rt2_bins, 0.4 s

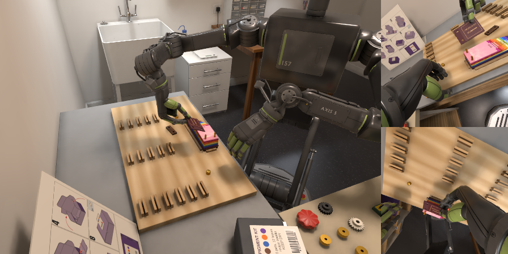R 428 -290 136, -43 75 -51, 35 -38 -86, 0, tips 15 41 124, 24 54 125, 7 54 125, -10 42 56, -22 42 51. L 430 -89 88, -9 -11 -99, -80 61 0, 35, tips 15 -22 125, 21 -71 125, 4 -72 126, -12 -73 122, -27 -75 109. Base. Camera 1046 66 618, -71 -39 -59, -48 88 0

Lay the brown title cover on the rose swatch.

0 109 145 114 170 182 130 255 128 128 128 128 128 128 128 128 128 128 128 128 128 128 128 128 128 128 128 128 128 162 128 128 128 128 128 128 128 128 128 128 128 128 128 128 128 128 128 128
